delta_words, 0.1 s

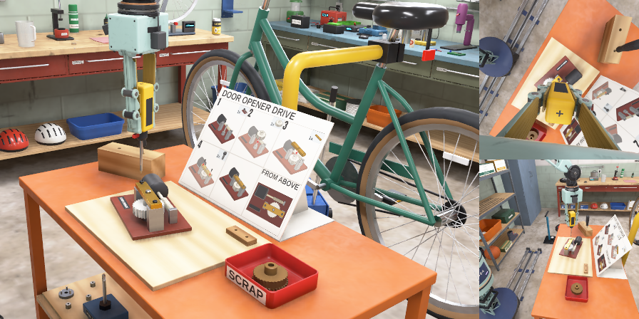R -213 371 1247, 0 100 0, 44 0 90, 41. Camera 1474, 1 35 94, 100 -4 0

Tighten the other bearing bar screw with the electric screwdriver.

R up 1 near 1 tipaway 0 close 9
